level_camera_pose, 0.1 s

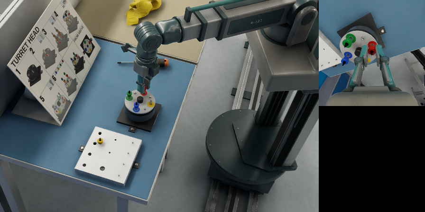R 26 1157 1018, -1 100 -2, 65 2 76, 17. Camera 2065, 5 78 63, 100 -7 0
R506789504499600498565502576017

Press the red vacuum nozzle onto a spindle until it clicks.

R506789504499600498565502576032
